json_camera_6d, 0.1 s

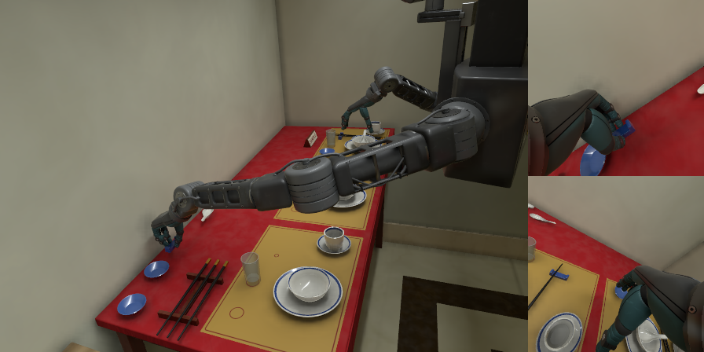R 377 -192 1440, 11 89 44, -79 -19 59, 96, tips 15 -12 123, 21 106 124, 4 106 125, -13 107 122. L -280 202 1081, 2 88 47, 93 16 -33, 14, tips 15 -30 124, 24 -59 125, 6 -59 125, -10 -40 61. Base. Camera 1435, -11 -89 -44
{"right": {"position": [0.377, -0.192, 1.440], "rotation": [-0.609, 0.406, -0.681, -0.786, -0.193, 0.588], "gripper": 0.096, "thumb": [0.015, -0.012, 0.123], "index": [0.021, 0.106, 0.124], "middle": [0.004, 0.106, 0.125], "ring": [-0.013, 0.107, 0.122]}, "left": {"position": [-0.280, 0.202, 1.081], "rotation": [0.362, -0.447, 0.818, 0.932, 0.159, -0.326], "gripper": 0.014, "thumb": [0.015, -0.030, 0.124], "index": [0.024, -0.059, 0.125], "middle": [0.006, -0.059, 0.125], "ring": [-0.010, -0.040, 0.061]}, "base": [0.000, 0.000, 0.000]}

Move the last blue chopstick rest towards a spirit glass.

{"right": {"position": [0.377, -0.192, 1.440], "rotation": [-0.609, 0.407, -0.681, -0.785, -0.192, 0.588], "gripper": 0.096, "thumb": [0.015, -0.012, 0.123], "index": [0.021, 0.106, 0.124], "middle": [0.004, 0.106, 0.125], "ring": [-0.013, 0.107, 0.122]}, "left": {"position": [-0.272, 0.195, 1.077], "rotation": [0.363, -0.448, 0.817, 0.932, 0.158, -0.327], "gripper": 0.000, "thumb": [0.016, -0.041, 0.121], "index": [0.023, -0.053, 0.123], "middle": [0.006, -0.054, 0.123], "ring": [-0.010, -0.041, 0.058]}, "base": [0.000, 0.000, 0.000]}
